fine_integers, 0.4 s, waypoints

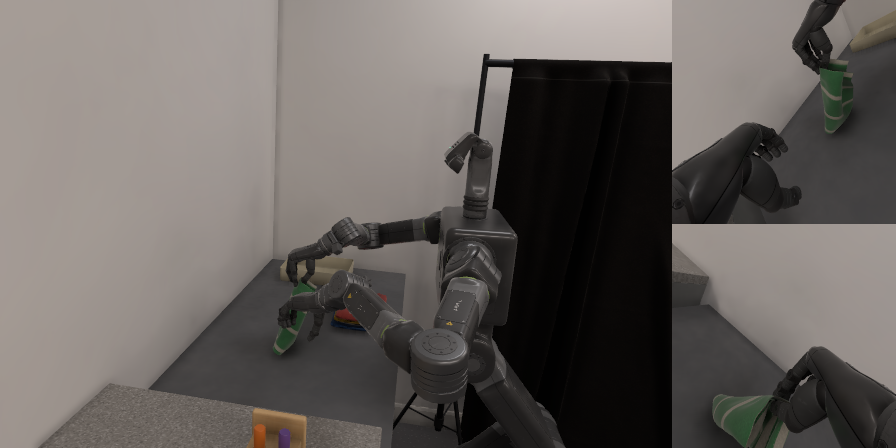R 496 -25 216, 24 3 -97, 96 15 25, 0, tips 15 26 123, 20 40 122, 6 41 122, -12 47 122, -28 49 110. L 414 213 193, 22 -13 -97, -84 48 -26, 52, tips 15 -13 124, 21 -81 125, 4 -81 125, -13 -81 122, -27 -83 109. Base. Camera 178 1270 760, 15 -96 -26, -98 -17 6
49561,-2502,21595,19282,22529,2778,0,1523,2623,12341,2025,3966,12153,589,4077,12210,-1220,4653,12193,-2786,4882,10953,41371,21320,19270,-14935,25910,-3362,5223,1491,-1334,12443,2077,-8058,12496,411,-8057,12506,-1251,-8104,12181,-2744,-8288,10925,0,0,0

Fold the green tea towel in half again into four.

51984,-5307,24218,19624,22077,2923,0,1823,5460,11246,1832,2839,11522,464,3718,11954,-1220,4647,12194,-2776,4879,10953,41360,21312,19281,-14927,25905,-3370,5220,1488,-1350,12474,2073,-8059,12498,407,-8065,12503,-1293,-8073,12192,-2733,-8235,10906,-3,2,-4
